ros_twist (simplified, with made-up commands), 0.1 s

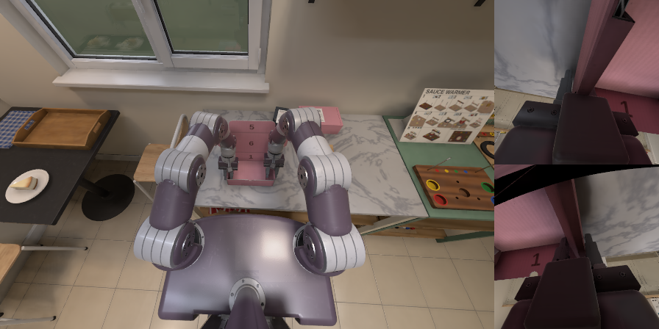R 424 -111 48, -33 2 -94, 0 -100 -2, 32. L 418 112 21, -32 5 -94, -1 -100 -5, 20. Base. Camera 7 2 860, 50 2 -86, 3 -100 0

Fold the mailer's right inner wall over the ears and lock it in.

right_twist: {linear: {x: -0.030, y: -0.013, z: -0.050}, angular: {x: -0.20, y: 0.18, z: 0.11}}
right_gripper: {position: 0.025}
left_twist: {linear: {x: 0.000, y: 0.000, z: 0.000}, angular: {x: 0.00, y: 0.00, z: 0.00}}
left_gripper: {position: 0.020}
cmd_vel: {linear: {x: 0.000, y: 0.000}, angular: {z: 0.00}}
